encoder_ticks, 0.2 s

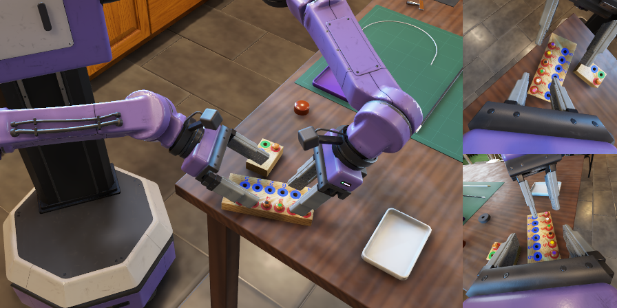R joints 81 -15 85 70 28 42 42, 490 339 864, 46 73 -50, 85 -53 0, 88. L joints 110 54 52 59 106 109 -149, 548 397 861, -17 -49 -85, -94 33 0, 44. Torso joints 636. Camera 1019 105 1564, -63 23 -74, 33 94 1
2969,1877,3012,2841,2371,2520,2522,88,3300,2659,2636,2721,3250,3291,357,44,636

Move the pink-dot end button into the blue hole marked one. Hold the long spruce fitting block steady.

2965,1873,3010,2834,2369,2517,2523,88,3291,2652,2641,2696,3256,3272,385,21,637
